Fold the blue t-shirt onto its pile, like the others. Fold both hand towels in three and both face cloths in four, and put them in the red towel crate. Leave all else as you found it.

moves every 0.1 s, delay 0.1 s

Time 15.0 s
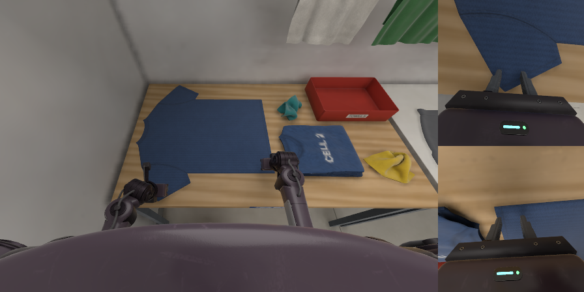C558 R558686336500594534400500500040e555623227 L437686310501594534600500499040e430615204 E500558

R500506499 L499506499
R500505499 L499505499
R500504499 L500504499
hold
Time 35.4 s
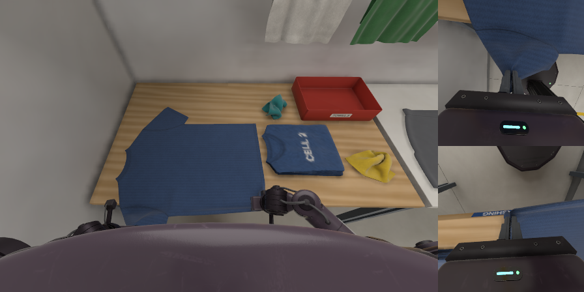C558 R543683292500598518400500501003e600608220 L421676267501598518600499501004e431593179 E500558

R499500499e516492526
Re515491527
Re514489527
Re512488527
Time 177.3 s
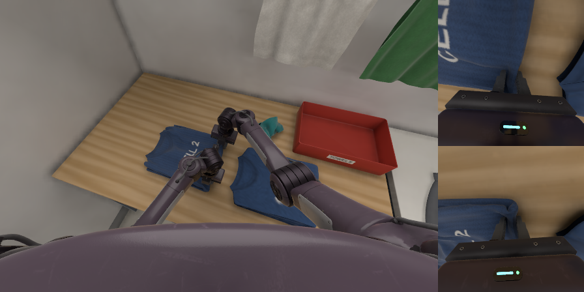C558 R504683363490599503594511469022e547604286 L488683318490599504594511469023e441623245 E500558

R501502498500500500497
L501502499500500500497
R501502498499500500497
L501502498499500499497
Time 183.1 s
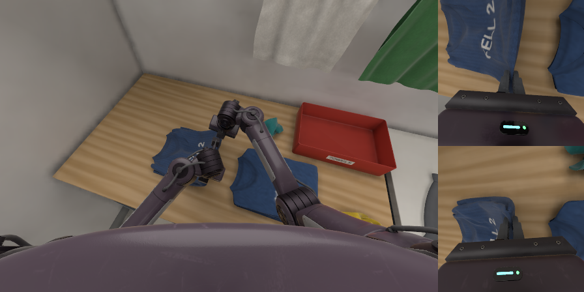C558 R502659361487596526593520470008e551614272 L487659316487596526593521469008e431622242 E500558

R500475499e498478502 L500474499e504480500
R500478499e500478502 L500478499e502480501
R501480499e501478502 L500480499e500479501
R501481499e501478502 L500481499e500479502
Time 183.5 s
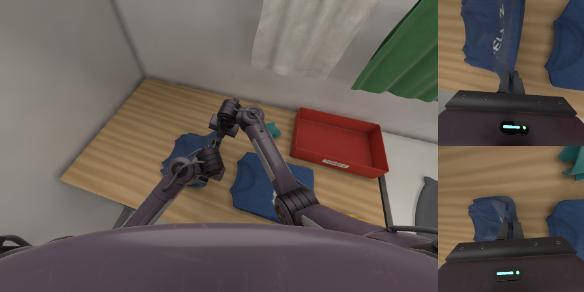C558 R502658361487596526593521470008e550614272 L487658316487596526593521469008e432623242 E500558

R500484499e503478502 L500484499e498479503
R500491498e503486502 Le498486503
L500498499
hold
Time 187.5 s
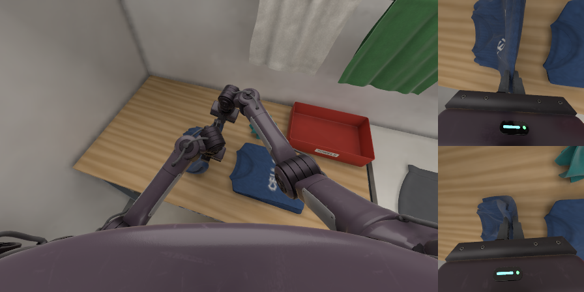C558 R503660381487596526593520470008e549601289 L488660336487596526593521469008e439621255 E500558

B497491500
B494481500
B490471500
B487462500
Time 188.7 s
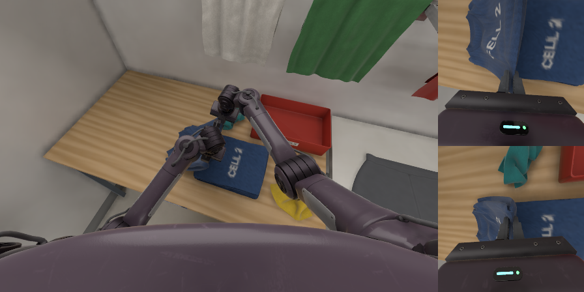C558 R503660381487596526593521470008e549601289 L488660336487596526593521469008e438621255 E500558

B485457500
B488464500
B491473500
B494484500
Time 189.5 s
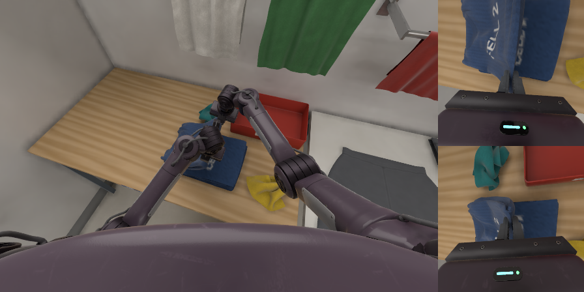C558 R502660381487596526593521470008e548601289 L487660336487596526593521469008e438621255 E500558

hold
hold
hold
hold
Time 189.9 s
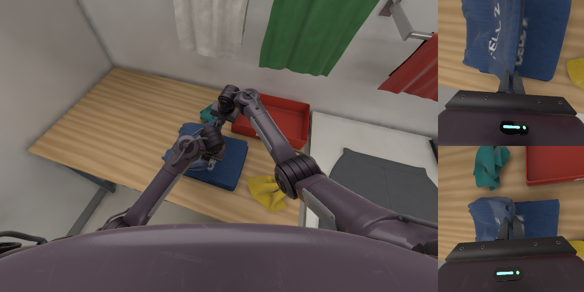C558 R503660381487596526593521470008e549601288 L488660336487596526593521469008e439621255 E500558

hold
hold
hold
R501499498
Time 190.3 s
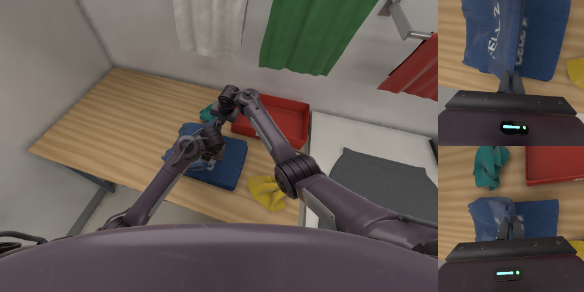C558 R503660381487596526593520470008e549601289 L488660336487596526593521469008e439621255 E500558

hold
R503499497 L502500497
R505500496 L505501496
R510503494 L509503494
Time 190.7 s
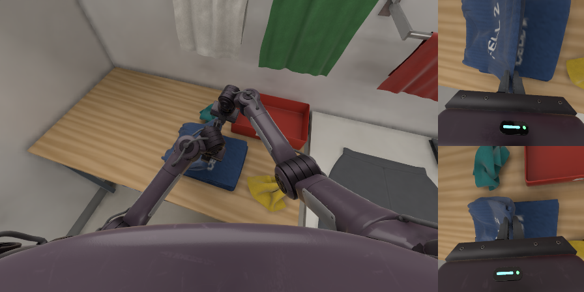C558 R504660381487596526593521470008e550601288 L489660336487596526593521469008e439621255 E500558

R516506490 L516506491
R520509488 L520509488
R521512487 L521511487
R520513489 L520513489
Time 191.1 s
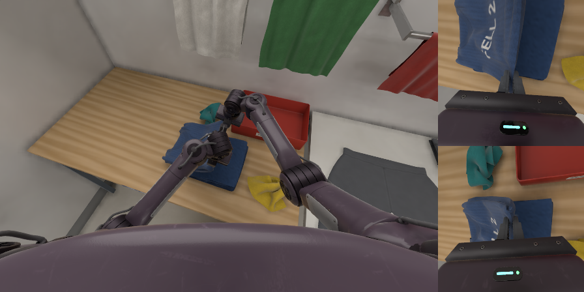C558 R510663377487596526593520470008e554605284 L495663332487596526593521469008e439621256 E500558

R518515490 L518515490
R517516492 L516516492
R515517493 L515516493
R513518495 L514518494
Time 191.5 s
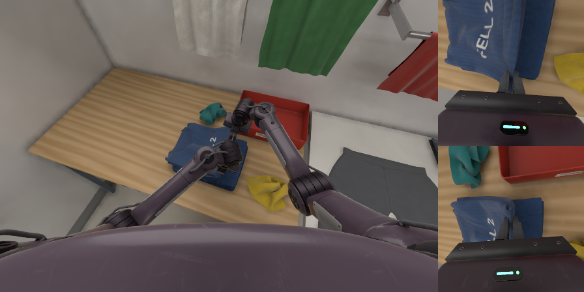C558 R518670373487596526593521470008e559609280 L503670328487596526593521470008e439620259 E500558

R512520495500500499500 L512520495499500499500
R510521495 L510522495499500498500
R509522496500501498500 L509522496499500498500
R507519496 L506519497499500498500
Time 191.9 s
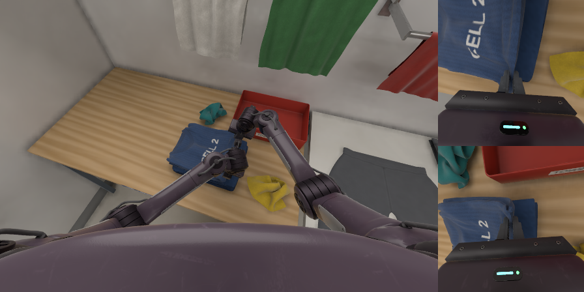C558 R523679372488596526593520470008e563610278 L508679326488596525593520469008e441619262 E500558

R503513498500500499500 L504513497
R501507498 L502507498499500499500
R500501498 L500502498
R500500498
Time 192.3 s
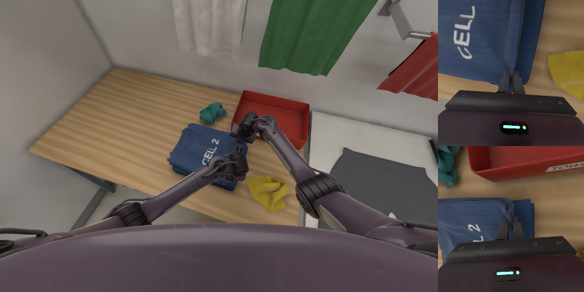C558 R525685371490596525593518469008e563609279 L510686326489597524594518469008e443618263 E500558

hold
hold
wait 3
R499498499
hold
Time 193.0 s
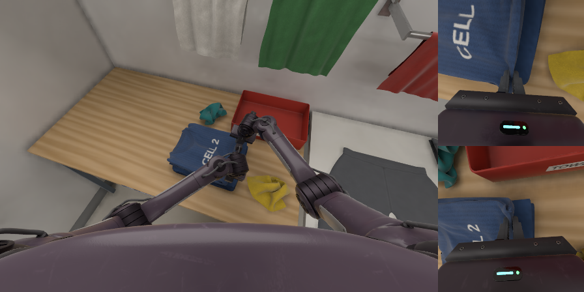C558 R525686371490596525593518469008e564609279 L510686326490597523594517469008e443618263 E500558

R499499498
hold
hold
R502502498501500503500 L502503498501500503500
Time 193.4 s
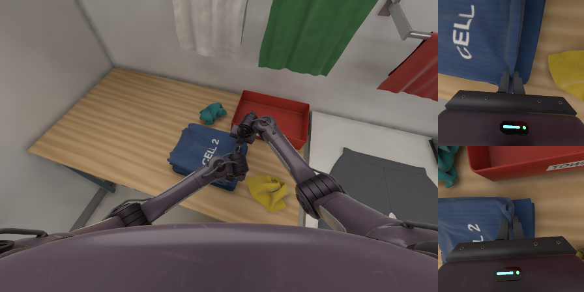C558 R525686371490596525593518469008e564609279 L510686326490597523594517469008e443618263 E500558

R503506497502500506500 L504506497502500507500
R505508496503500509500 L505508496502500509500
R506509496504500510500e505506490 L506509496502500510500
R506508496503500509500 L505509495502500509500
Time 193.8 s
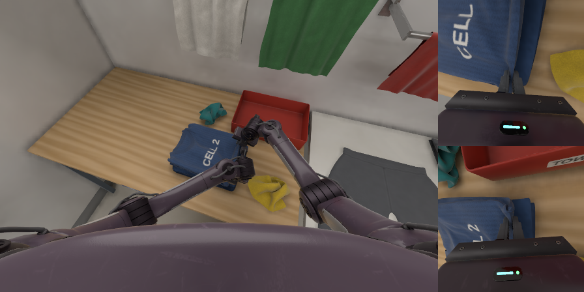C558 R527689370480594528591528470008e566611276 L512689325479594526591528470008e446617267 E500558

R503506496503500508500 L503506496502500507500
R501503497502500505500 L501503498502500504500
hold
L499500499500500500500
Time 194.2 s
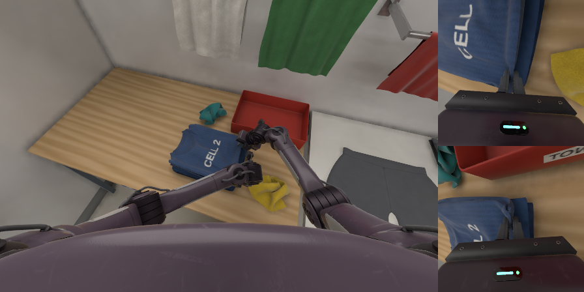C558 R528691369471590532588538471008e567613272 L513692324470591528588538471008e452615271 E500558

L499499499
hold
R500499499500500500528 L499500499500500500528
L499500499
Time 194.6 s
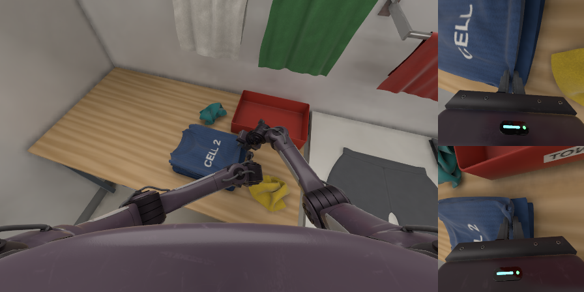C558 R528691369471591531588538471008e568613272 L513692324470591528588538471008e452615271 E500558

hold
hold
hold
R499499499
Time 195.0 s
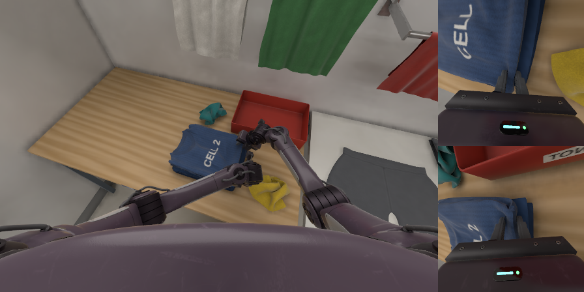C558 R528691369471591531588538471032e568613273 L513692324470591528588538471025e452615271 E500558

hold
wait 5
L498499499
hold
hold
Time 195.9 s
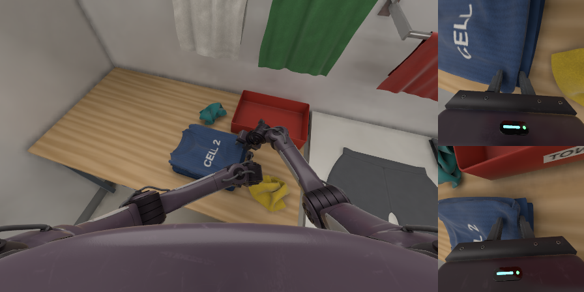C558 R528691369471591531588538471036e567613273 L513692324470591528588538471036e452615271 E500558

hold
R502496498500500499500 L501496498
R504491497 L505492497500500499500
R508485496500500498500 L509485496499500498500
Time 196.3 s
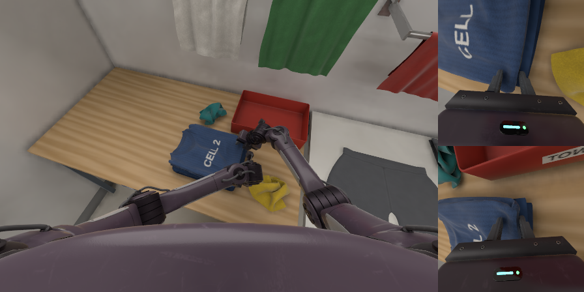C558 R529690369472591531588537471036e568613272 L514691324471591528588537471036e452615271 E500558

R512480494499500497500 L512480495499500498500
R514477494499500497500 L510477495500500497500
R514475494499500497500 L507477496500500496500
R514475494498500497500 L503478497499500496500
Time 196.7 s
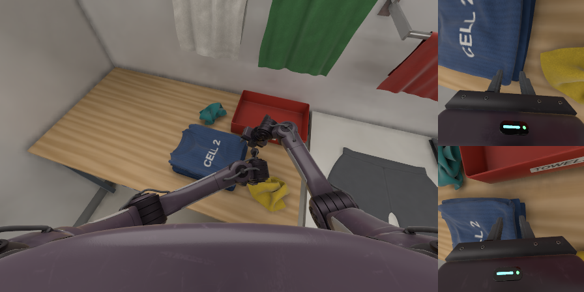C558 R534682367476592531589533470036e571613270 L518682322474593527589533470036e452615269 E500558

R514475494498500496500 L502479496499500496500
R514475494499499496500e500499501 L501480495500500496500
R515476494499499496500e498499502 L501479495501500496500
R514476494498500496500 L500480495501501495500
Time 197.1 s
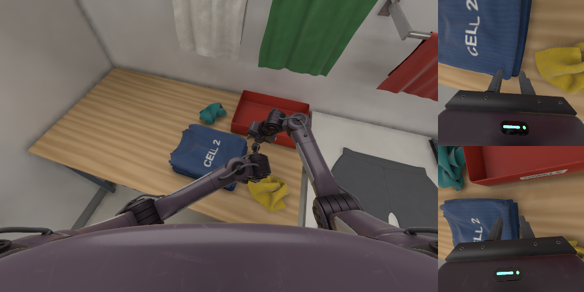C558 R541671365481594529591528470036e573613269 L520673321480594527591527470036e450617266 E500558

R514475494498500495500 L500481495500501495500
R514476494498500495500 L499482494500500495500
R512478495498500495500 L498484494501500495500
R508484496 L498489496501500496500
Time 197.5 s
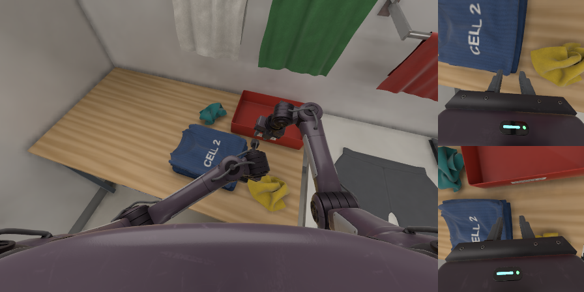C558 R548661363487596526593521469036e572613270 L520665319488595527593520469036e448619262 E500558

R505490497499500498500 L499493497
R503495498 L499497498500500499500
R500497499
hold
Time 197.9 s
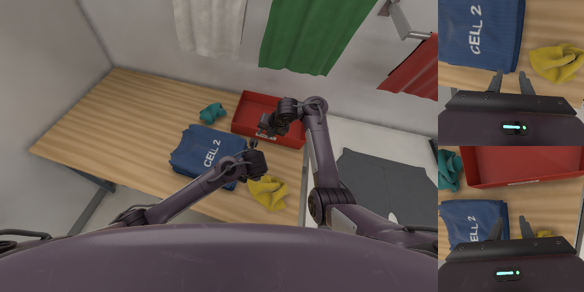C558 R551657362490596525593518469036e571612273 L520662318491596528594517469036e446620260 E500558

hold
hold
hold
R498499498
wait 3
E497491
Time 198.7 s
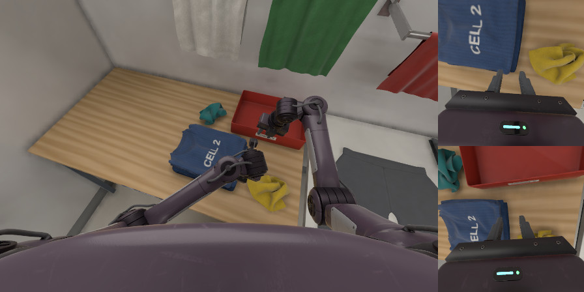C558 R550657362490596525593518469036e570612273 L520662318491596528594517469036e446620260 E500558

E492468
E485436
E478408
E475395
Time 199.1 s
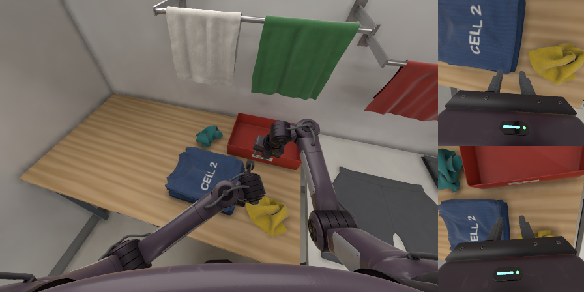C549 R545660361489596525595518473036e569615273 L516665316490596528595517473036e445623255 E498548

E477403
E483429
hold
hold
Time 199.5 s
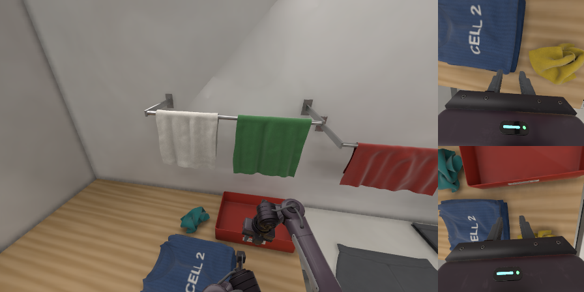C526 R533669361487596524597518482036e564624276 L508674314488596527597517482036e443632246 E492526

hold
hold
hold
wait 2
B501499495
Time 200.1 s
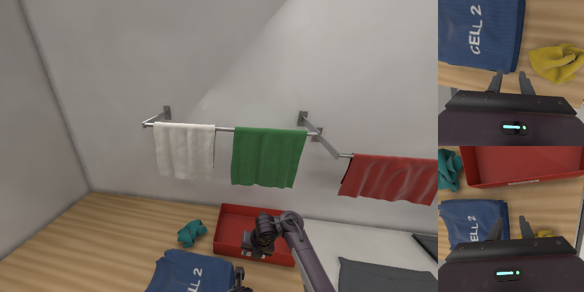C524 R531670361487596523597518483036e564624276 L508675314488596526597517483036e443632246 E492524

B504498483
B509496466
B512494451
B515493441
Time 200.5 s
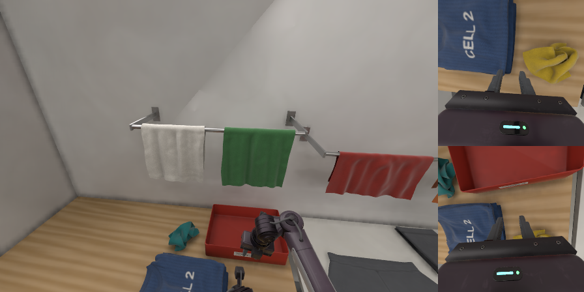C524 R532670362487596524597517483036e563625278 L508675314488596527597517483036e443633245 E492524

B516492438
B515492440
B512493448
B509495462
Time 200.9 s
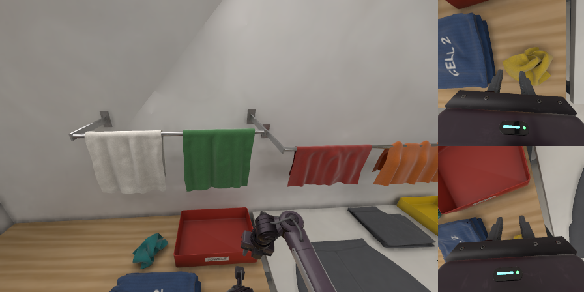C524 R531670361486596523597518483036e562624276 L508675313487596526597517483036e442632243 E492524

R497497496 B505498480
hold
hold
hold
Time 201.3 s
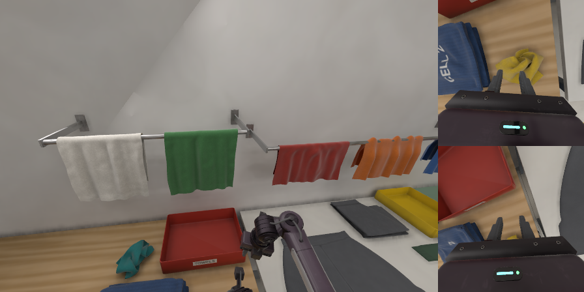C524 R531670361486596524597518483036e563625276 L507675313487596526597517483036e442632245 E492524

hold
hold
hold
hold
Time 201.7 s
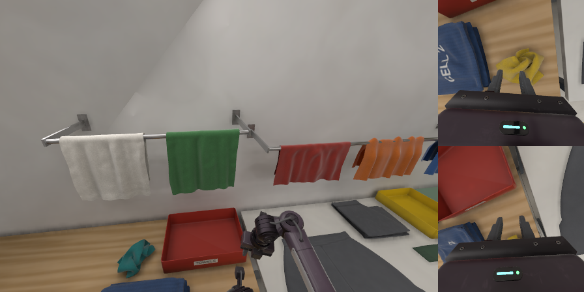C524 R531670361486596523597518483036e564625276 L508675314487596526597517483036e443632246 E492524

hold
hold
hold
E504508
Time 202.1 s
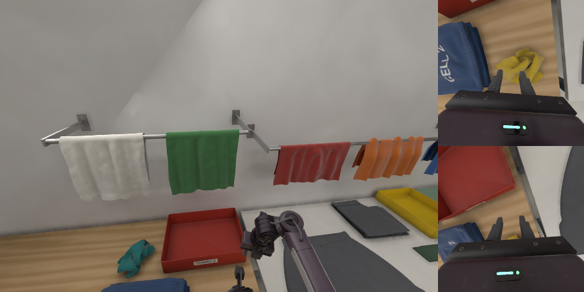C524 R531670361487596524597518483036e564625276 L508675314488596526597517483036e443632246 E492524

R500499499 E515529
E526552
E532562
E526551
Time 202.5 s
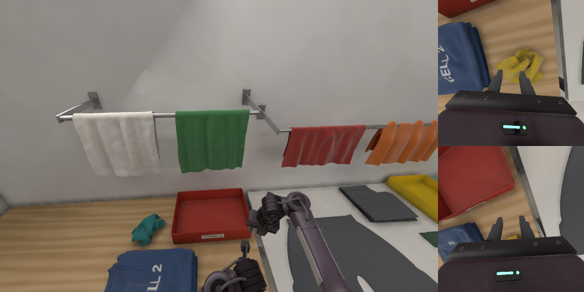C532 R541667360488596524595518476036e567621273 L514672314489596527596517476036e444629250 E496532

hold
hold
hold
hold
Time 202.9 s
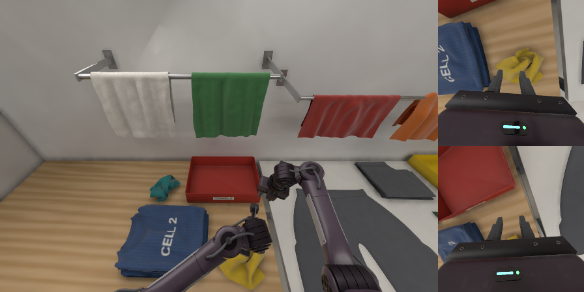C540 R550663358490596525594518469036e570618269 L520669314491596528594517469036e446626256 E500540

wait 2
R499498498500500500540 L499499499500500500540
R499498499500500500540 L498499499500500500540
R498499500501500500540 L496499500500501499540
R497499500501501500540 L493499501501502499540
R497499499501501500540 L490499502501503499540
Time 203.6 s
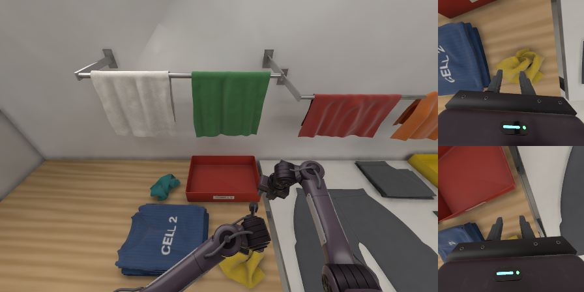C540 R550663358490596526593518469044e570618269 L519668314492596528593517469044e446626255 E500540

R496498500502501501529 L488499503500505499529
R495498501502501501500 L485500505500506498500
R494498502503501501500 L483499506501507498500
R494498502503502501500 L481498507501508498500
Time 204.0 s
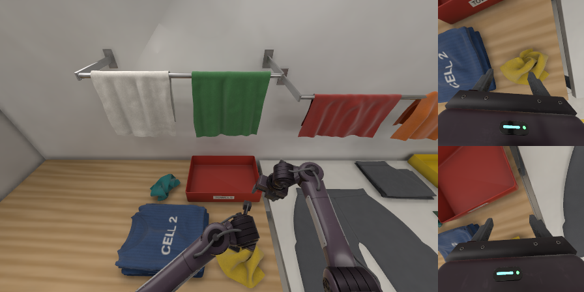C540 R548663359489595528593520468080e571619268 L513668316497596529591515461080e441627253 E500540

R494498502503502501500 L480498507501509498500
R494497502504502502500 L480498507501509498500
R494496502504502502500 L480498507500510499500
R494496502504503502500 L481497507500510499500
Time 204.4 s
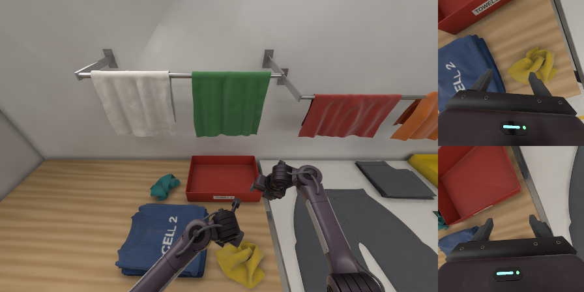C540 R546663360488593534591524466080e572620265 L505668320503595530585513449080e437628247 E500540

R495497502505503502500 L483497508501509499500
R495497502505502501500 L484497508501509499500
R495496502505502502500 L485497508500509499500
R495496503505503502500 L486497508500508499500
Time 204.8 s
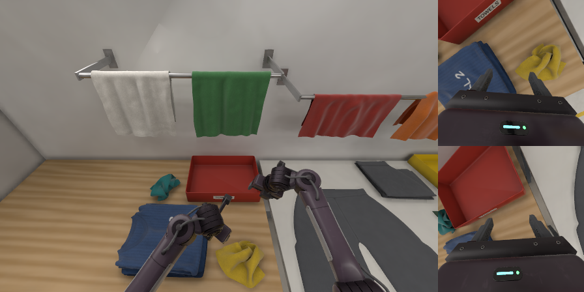C540 R544661362487591540589528465080e575621262 L498667324510595529577512437080e437629241 E500540

R496496502505503502500 L487496509501507499500
R495496502505503502500 L488496508501507499500
R495496503505503502500 L491496508501506499500
R496496502505503502500 L492496509501505499500
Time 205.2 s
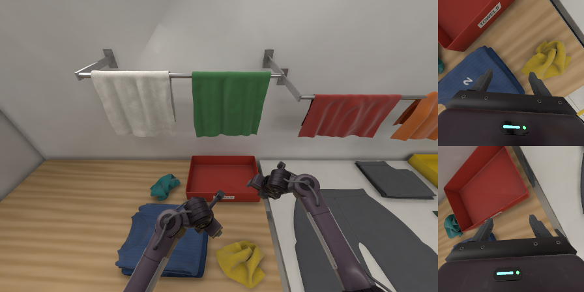C540 R542660364486587548586534463080e577621258 L493665328514595529569511429080e443630238 E500540

R496495502505503503500 L494495510501504499500
R496495502506503503500 L496495509501503499500
R497495502506503502500 L497495509502502500500
R496495502506503502500 L499495509502502500500
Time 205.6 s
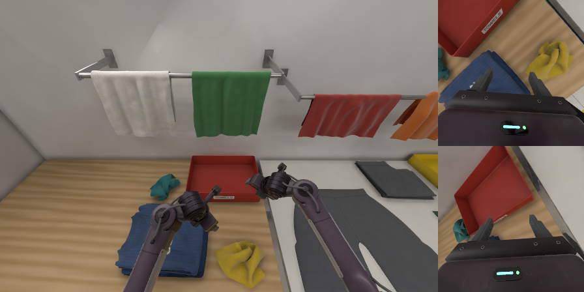C540 R541659365485582555583540462080e581622255 L490664333518594529565511425080e447629239 E500540

R496494503506504503500 L500495510503503499500
R496494503506504504500 L501493511505503499500
R497493503507505504500 L500492511506504499500
R497492502507506505500 L500492511507506498500
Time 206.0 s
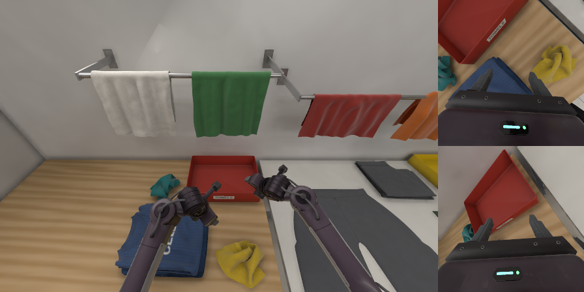C540 R539656367485576563579548461080e584621252 L491661338520592534562515423080e446629243 E500540

R496491502507506506500 L501491512508507498500
R496490503507506506500 L502490512509507499500
R497490503507506506500 L502490512511508499500
R496490503508506506500e499502493 L502489513512509498500
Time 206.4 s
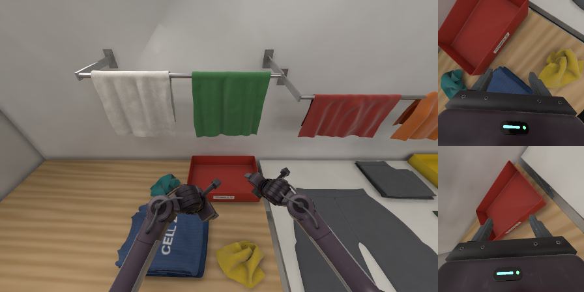C540 R538652369485568572570559459080e586621249 L492657344526587543554524419080e440629246 E500540

R496489503508506507500 L502488513512509499500
R496489503508507507500 L502487513513509499500
R497488503508507508500 L502487513515509499500
R497487503509506508500 L502487513515508500500
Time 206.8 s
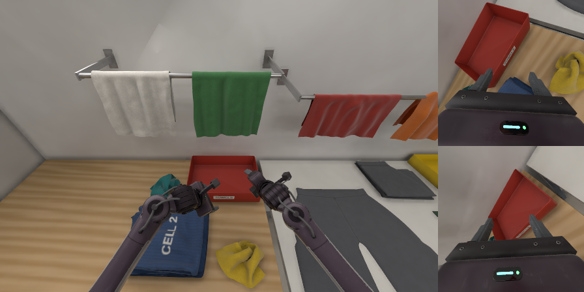C540 R537648370486557581559570460080e586622245 L493652350534577555543539418080e428626249 E500540

R497488502509506508500 L502487512515508500500
R498489502508505507500 L503487511515508500500
R499492501505503504500 L501492506510505500500
L500497502
